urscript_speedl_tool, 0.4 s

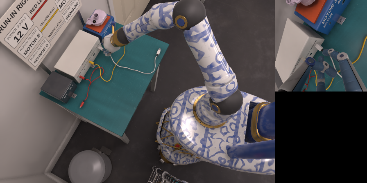R -195 944 566, -50 82 27, 75 57 -34, 21, tips 0 28 101, 12 7 146, -12 7 147. Base. Camera 1021, -2 95 32, 100 2 0

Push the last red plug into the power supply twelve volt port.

speedl(in_tool([0.000, 0.018, -0.117, 0.00, 0.00, 0.00]), a=5)
rq_move(217)
set_thumb([0.000, 0.000, 0.000])
set_index([0.000, 0.000, 0.000])
set_middle([0.000, 0.000, 0.000])
set_base([0.000, 0.000, 0.000])
